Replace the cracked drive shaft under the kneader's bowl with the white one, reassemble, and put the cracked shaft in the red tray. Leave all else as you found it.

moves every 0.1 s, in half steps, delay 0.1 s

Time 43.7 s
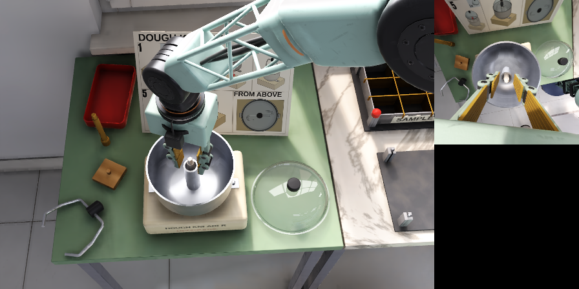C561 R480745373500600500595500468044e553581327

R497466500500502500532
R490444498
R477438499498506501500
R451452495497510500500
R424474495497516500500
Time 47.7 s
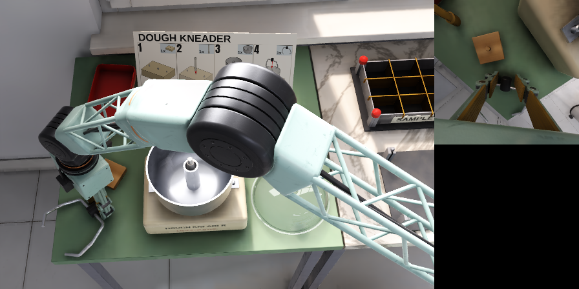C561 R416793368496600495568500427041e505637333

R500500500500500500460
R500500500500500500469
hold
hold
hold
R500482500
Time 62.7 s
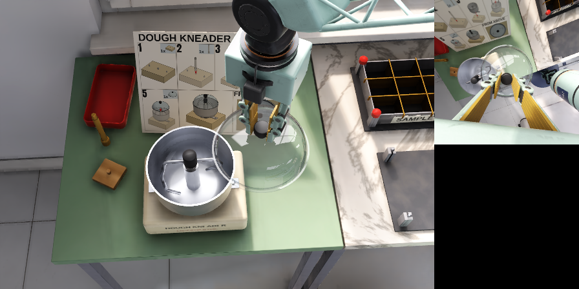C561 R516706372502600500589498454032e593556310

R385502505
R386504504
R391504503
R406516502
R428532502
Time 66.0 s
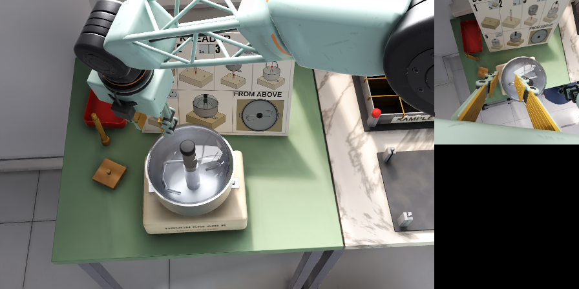C561 R460717383504598520595503468050e549580318

R398538544540478497500
R401552542540478497500
R410568537537478497500
R419582531534478497500
R433594524531482499500
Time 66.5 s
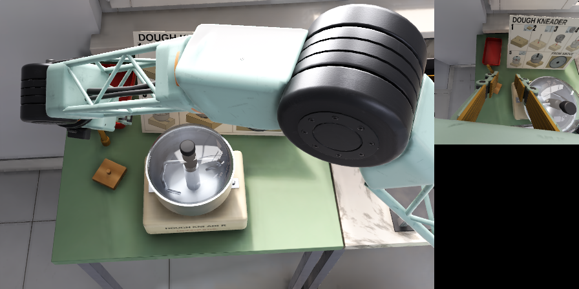C561 R435728394504588547599502486050e528597316

R441602520527484500500
R452610515524484500500
R460610511521486500500
R466606506520488501500
R468596506517488501500
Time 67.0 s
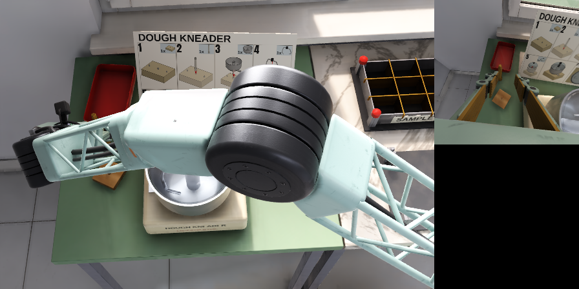C561 R421753399500577564600500499050e510617315

R478572506511490501500
R487546503507494502500
R494520500504496502500
hold
hold
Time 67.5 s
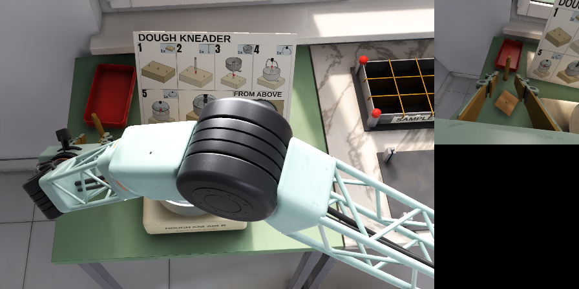C561 R416769400497571571600500505050e502630314

hold
hold
R499510508500500500490
R499520520
R498532531
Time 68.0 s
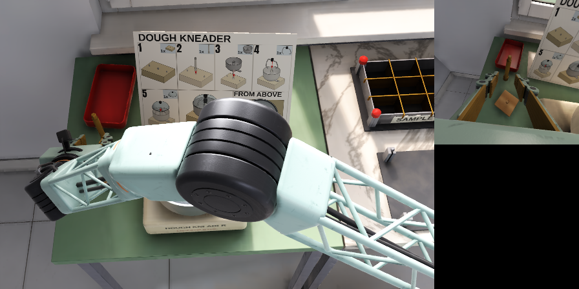C561 R416770401496571571600500505048e502631316

R499536535
R499540538
R499540538
R498530528
R499522520
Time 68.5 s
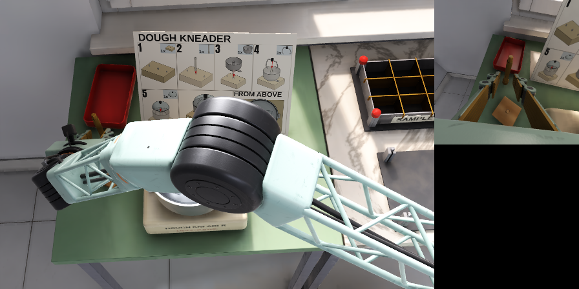C561 R415778409497571571600499505040e500639321

R498508513
R500504506
hold
R502500499500500500460
hold
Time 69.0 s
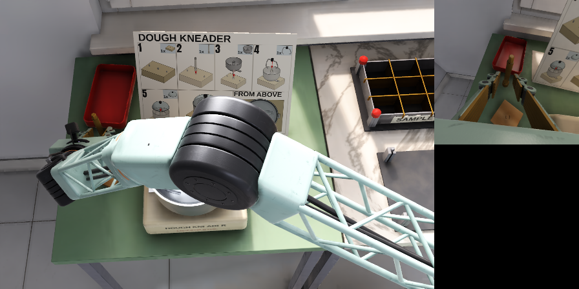C561 R415781412496571571600500505040e499641323

hold
hold
hold
hold
hold
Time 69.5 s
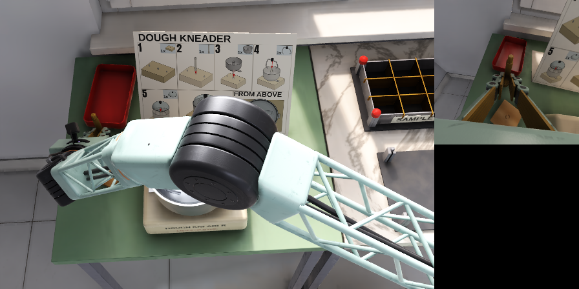C561 R415781412497571571600500505014e499641323

hold
R500482500
R500462500
R499434498
R500420500498500501500
R500432500
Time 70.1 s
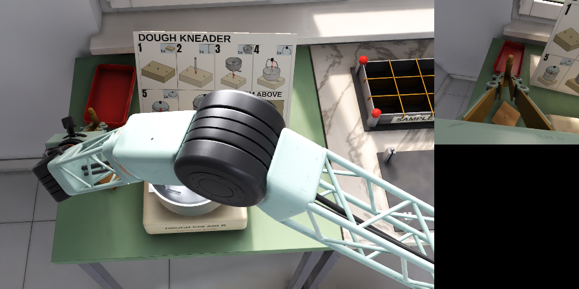C561 R415772412496570571600500506014e501636322

R500454500
R498482501
hold
hold
hold
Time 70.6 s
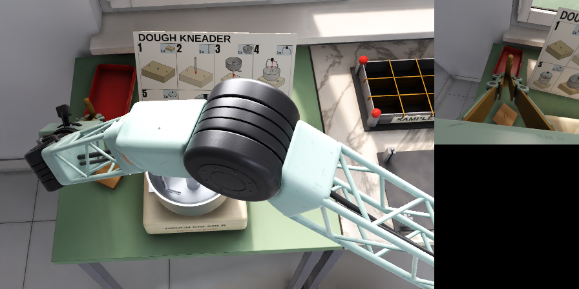C561 R415764412496571570600500505014e505630321

R500498500500520518500
R500498500499540538500
R500500500498552552500
R500500500496556556500
R500500500498558558500
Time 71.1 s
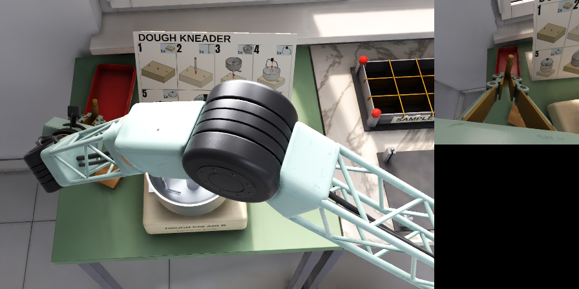C561 R415764412496571571590533472014e504630321

R500500500498558558500
R500500500498558558500
R500500500496558559500
R500500500496560559500
R500500500496560559500
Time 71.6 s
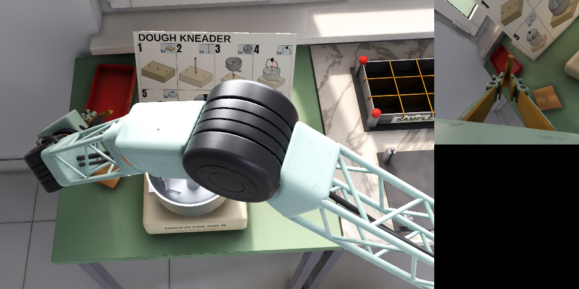C561 R415764412496571571537567435014e504630321

R500500500498560558500
R500498500499558559500
R500500500498558558500
R500500500498556558500
R501500502497550551500
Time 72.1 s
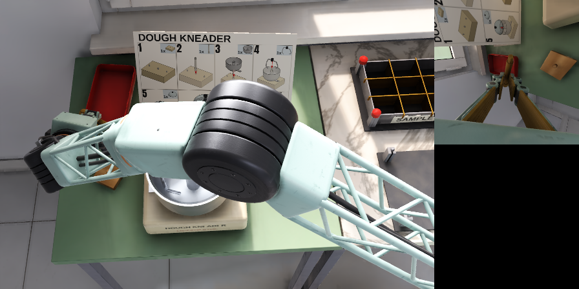C561 R415764412496571571471567432014e504630321

R502502509499534533500
R500504518500520518500
R499510533500520516500
R501510544503524521500
R501512550504528526500
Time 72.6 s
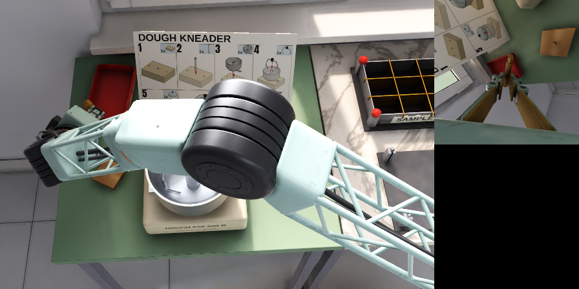C561 R415765418499570571435553446014e504633325

R499512551504528526500
R499512551504528526500
R501512552504528526500
R501514552504528526500
R501512552504528526500
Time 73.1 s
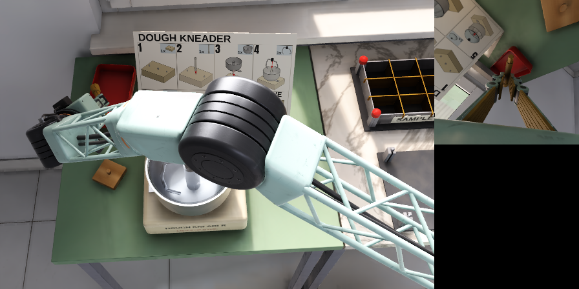C561 R415768432502569573413537468014e502642332

R502512551504528526500
R501512550504528526500
R501512550504528526500
R499514551504528526500
R501510552504526526500
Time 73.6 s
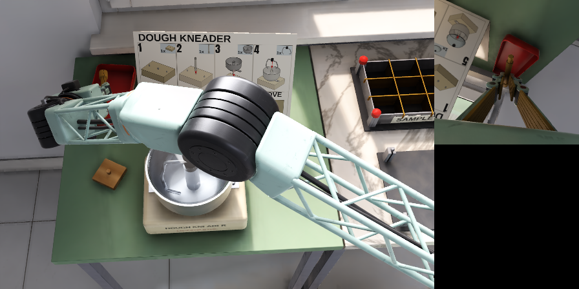C561 R415772445506569572401516494014e501652339

R500514548504526526500
R500524540504520520500
R500534527503514513500
R499534514504506507500
R498526504
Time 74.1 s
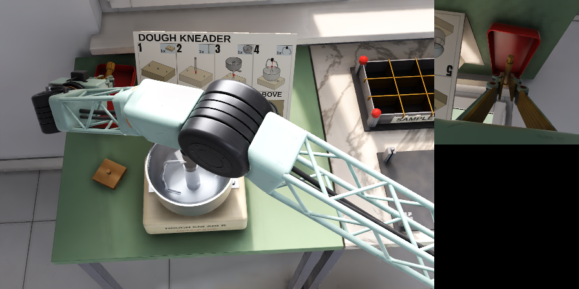C561 R416777453508569572401501510014e500661344

R500514500
hold
hold
R500498500498502501500
R500500500
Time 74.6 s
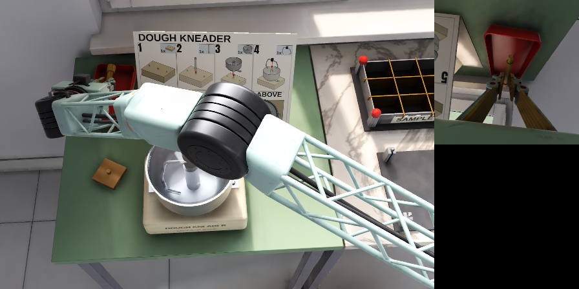C561 R415780454508568573400500510014e500663345

R500504500
R500518500
R500536500
R500550500
R500552500
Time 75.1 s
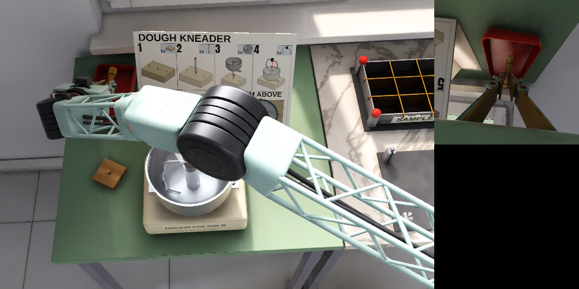C561 R415786454508569572401500511014e499668345

R499540498
R499526498500498500525
R500512500
R501504502500500500500
hold
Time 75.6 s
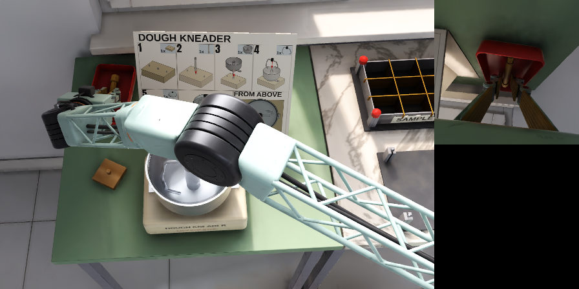C561 R415792454508568573401500511032e498673346

hold
hold
hold
hold
hold
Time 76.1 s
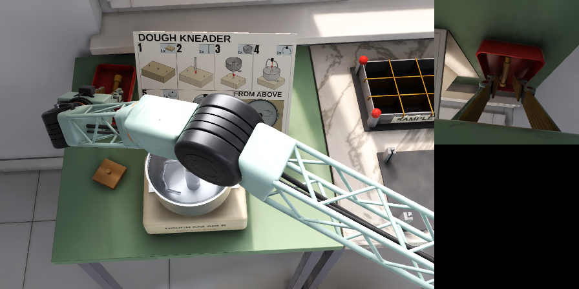C561 R415792454508568573401500511040e498672346

R499488493
R498470486
R496442471
R497424460
R496406453
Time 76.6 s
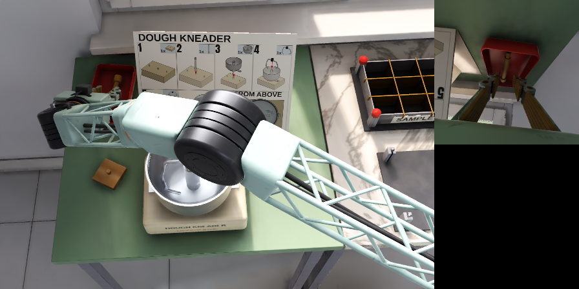C561 R415785450507568573401500510040e498667344

R495402451
R495404451
R495406451
R496410456
R497422460
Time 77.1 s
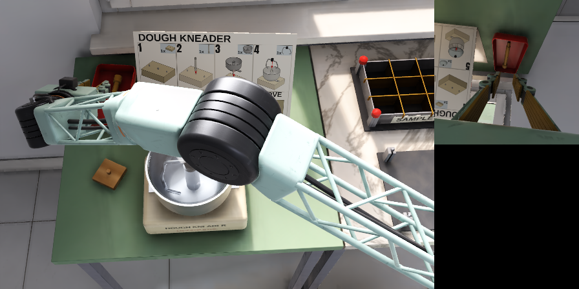C561 R414760437507568573400499510039e501646334

R496444471
R498466483
R499486493
hold
hold
